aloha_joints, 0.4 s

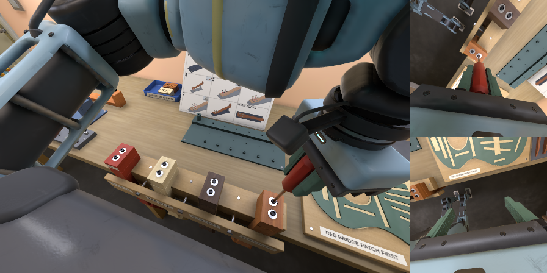R joints 39 114 23 126 131 -102 43, 291 -365 303, 0 0 -100, 0 -100 0, 110. L joints 138 1 -83 100 112 -93 33, 344 -78 218, -1 0 -100, 92 39 0, 26. Torso joints 405. Base. Head 20 48. Camera 188 27 448, 63 23 -74, 34 -94 0
[2.404, 0.017, -1.456, 1.738, 1.959, -1.625, 0.579, 0.24, 0.686, 1.993, 0.408, 2.198, 2.293, -1.783, 0.750, 1.00, 0.405, 0.000, 0.000, 0.000, 0.350, 0.839]

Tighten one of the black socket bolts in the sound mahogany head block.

[2.324, 0.002, -1.375, 1.745, 1.883, -1.715, -0.245, 0.00, 0.685, 1.996, 0.411, 2.195, 2.296, -1.783, 0.749, 1.00, 0.404, 0.000, 0.000, 0.000, 0.349, 0.839]
